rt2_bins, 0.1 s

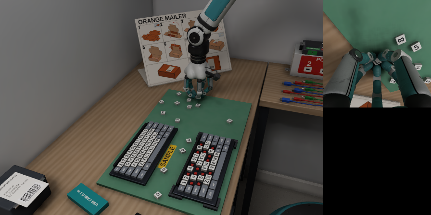R 651 -12 24, 0 0 -100, 97 22 -1, 18, tips 0 -17 146, 16 -5 145, 10 14 146, -10 13 146, -17 -6 146. Camera 269 909 625, 43 -71 -55, -87 -49 -4

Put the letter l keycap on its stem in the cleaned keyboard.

0 128 128 129 128 128 128 228 128 128 128 128 128 128 128 128 128 128 129 128 128 128 128
